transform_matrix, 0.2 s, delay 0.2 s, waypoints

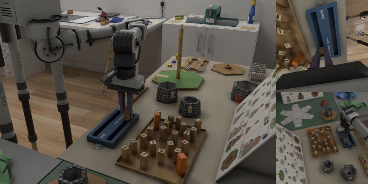R 604 -46 66, 1 0 -100, -100 -3 -1, 15. Camera 987 -705 495, -41 80 -43, 89 46 0
matrix: 0.035 -0.999 0.006 0.604 -0.999 -0.035 0.003 -0.046 -0.002 -0.006 -1.000 0.066; gripper: 0.015

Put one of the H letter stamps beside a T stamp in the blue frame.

matrix: 0.038 -0.999 0.007 0.604 -0.999 -0.038 -0.001 -0.045 0.001 -0.007 -1.000 0.049; gripper: 0.000
